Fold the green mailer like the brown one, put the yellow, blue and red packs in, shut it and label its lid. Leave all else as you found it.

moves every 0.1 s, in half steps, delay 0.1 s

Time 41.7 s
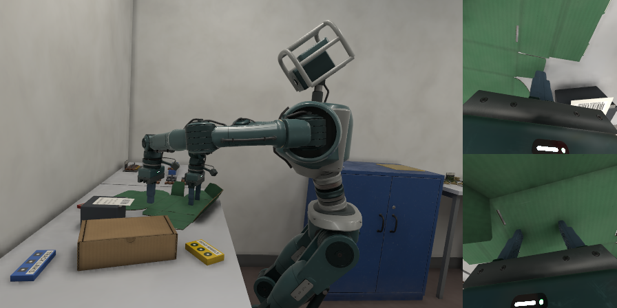C507 R468594559500600500477500403072e516512610 L432586511500600500475500403000e479516454

L484560475
L491546491
L499526511
L503516520
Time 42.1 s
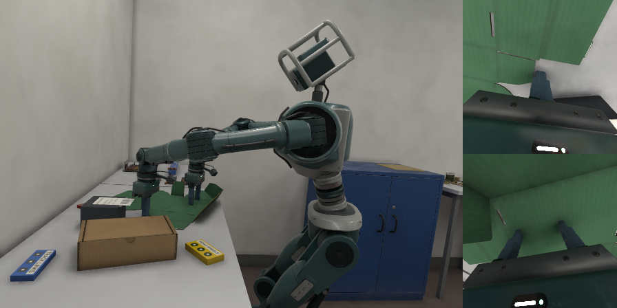C507 R468594559500600500477500403072e516512610 L430595506500600500476500403000e480521454

L504512522
L503506520
L503494515
L504482518
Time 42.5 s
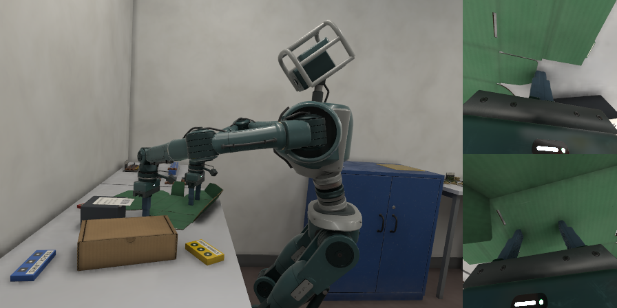C507 R468594559500600500477500403072e516512610 L430595507500600499476499403000e480521455

L504470522
L504474522
L501506507
L497538494
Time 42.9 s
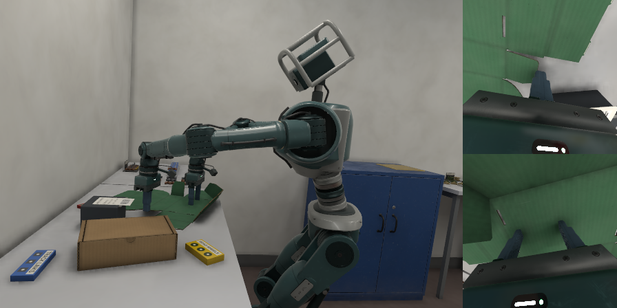C507 R468594559500600500477500403072e516512610 L431590508500600499477498403000e479519455

L498536499
L501512512
L503484520
R500532500 L507464526
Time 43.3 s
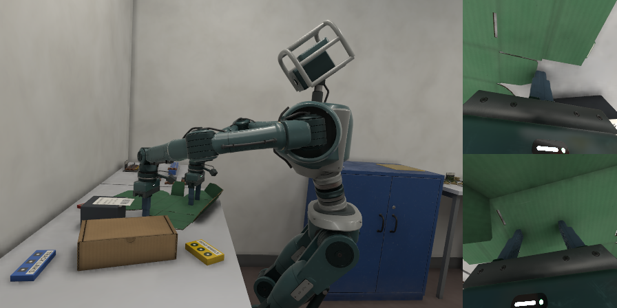C507 R468594559500600500477500403072e516512610 L430595507500600499477499403000e480521455

L510454537
L512456545
L517468559
L519482571
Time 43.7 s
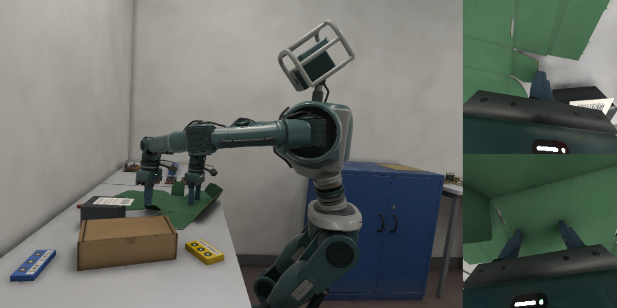C507 R468594559500600500477500403072e516512610 L431585511499600498477498403000e479517456

L522508582
L518524573
L515530562
L510540553
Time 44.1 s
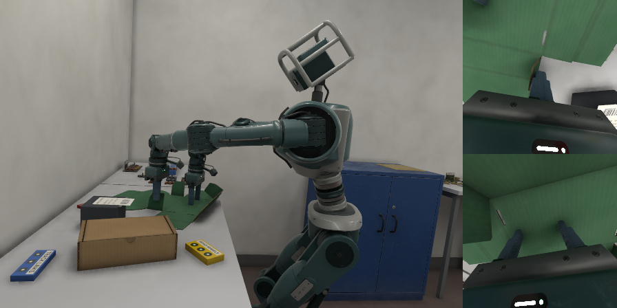C507 R468594559500600500477500403072e516512610 L436586527500600500476500403000e478517466

L506548540
L504548527
L504530514
L509508500
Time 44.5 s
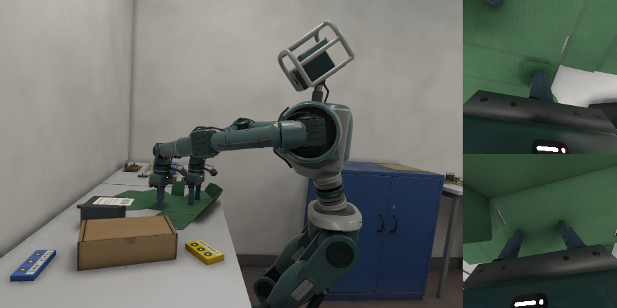C507 R468594559500600500477500403072e516512610 L437593534500600500476500403000e480521475

L525482484
L546458461499498497500
L556444432501482498500e490458391
L567452416501466498500
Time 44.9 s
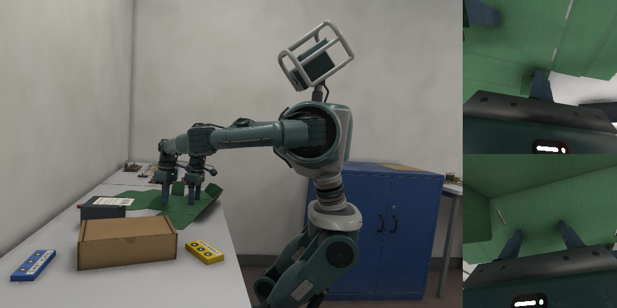C507 R468594559500600500477500403072e515512610 L444587528499600500478500402000e479519466

L566462417499450497500
L560472430500440496500
L554476440500434496500
L552480444499430497510
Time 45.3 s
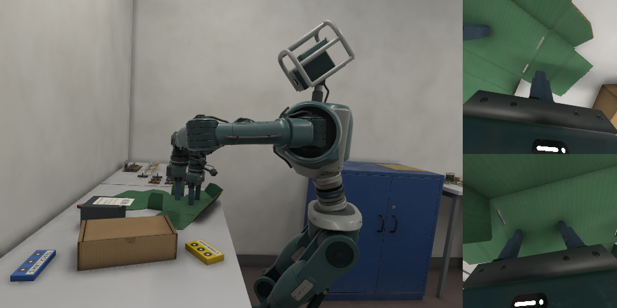C507 R468594559500600500477500403072e516512610 L458579513500600501515501401000e480513444

L552484448501428498500
L553488451502430501500
L554494454504430502500
L556498457504430505510
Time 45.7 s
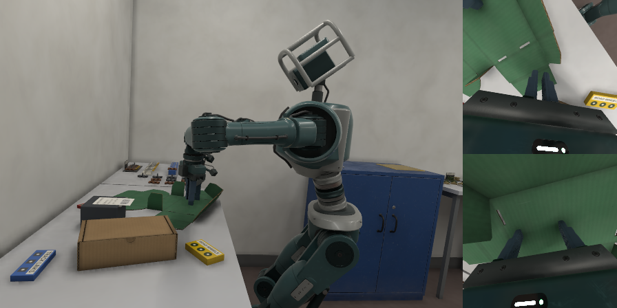C507 R468594559500600500477500403072e516512610 L470575502498600501562503422010e485511430

L559508461505432507500
L558520467508434511506
L551546480513442523500
L541566495516454533500
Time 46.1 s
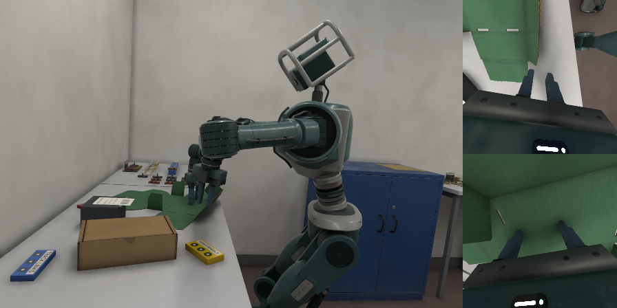C507 R468594559500600500477500403072e516512610 L483578495487599504591513461025e492513419

L516574517515474535500e498548512
L488568535513490532500
L481546528507498522500
L489520512503500511500
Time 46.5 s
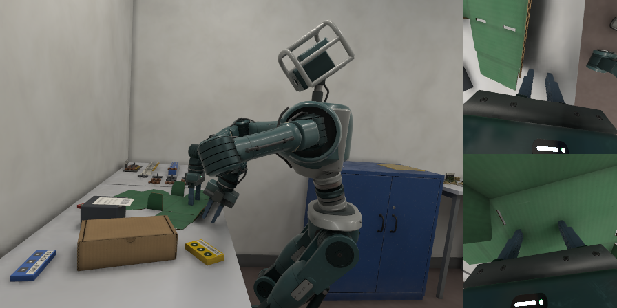C507 R468594559500600500477500403072e516512610 L486592498463592509590538478025e492523421

hold
hold
L476492512501500498509
L457478525501498498528
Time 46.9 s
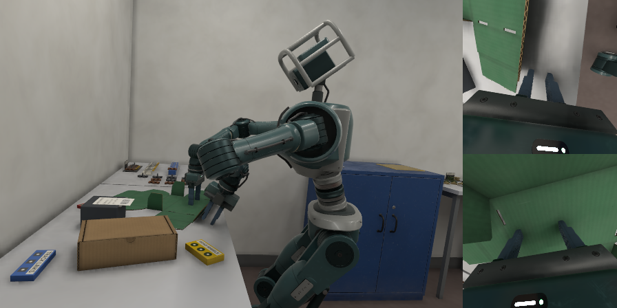C507 R468594559500600500477500403072e515512610 L486592499460591510589541479025e492525422

L459472539
L472474549500500500512
L482480556
L488484557500500500496
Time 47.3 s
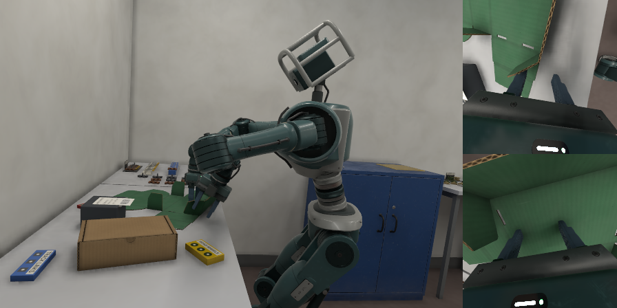C507 R468594559500600500477500403072e516512610 L479587507460591510589541480050e488523428

L494490554
L501496550500500500497
L508504545
L512508538501502498465
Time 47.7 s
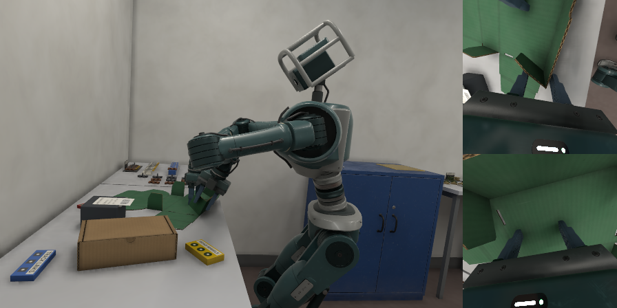C507 R468594559500600500477500403072e516512610 L479585518460591509589541480043e483524440

L507510524498500492500
L500510509497500485500
L496510503496500482500
L496508500497500485506
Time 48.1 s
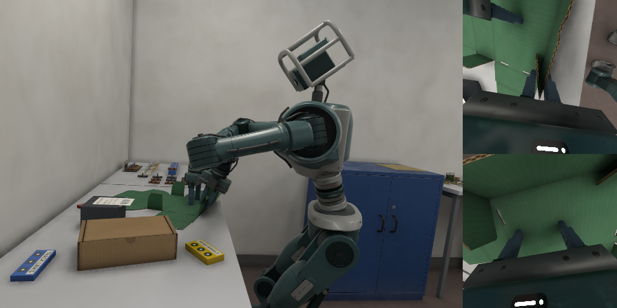C507 R468594559500600500477500403072e515512610 L480586523467594508592534479012e482525446

L496502500501500498500
L501494498503500511500
L514478494501500514500
L526464493502500510500e494478503
